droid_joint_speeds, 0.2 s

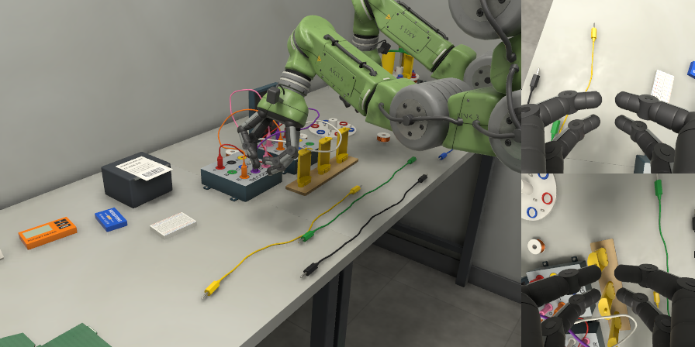R joints 0 -29 89 60 108 149 -53, 474 -240 181, 11 -18 -98, -97 22 -14, 11, tips 18 -14 131, 18 14 130, -18 17 147, -18 -17 146. L joints -22 -29 95 41 90 144 -36, 467 178 165, 9 52 -85, 98 12 18, 12, tips 18 14 131, 18 -14 130, -18 -16 146, -18 16 146. Torso joints 720. Base. Camera -45 869 560, 54 -72 -43, -80 -60 0

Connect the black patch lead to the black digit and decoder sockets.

[-0.11, -1.02, 0.06, 0.92, -0.45, 0.09, -0.50, 0.91, 0.000, 0.000, 0.000, 0.000, 0.000, 0.000, 0.000, 0.000, 0.000, 0.000, 0.000, 0.000, -0.32, -0.96, 0.07, 0.57, -0.40, -0.12, -0.07, 0.91, 0.000, 0.000, 0.000, 0.000, 0.000, 0.000, 0.000, 0.000, 0.000, 0.000, 0.000, 0.000, 0.003, 0.000, 0.000, 0.00]
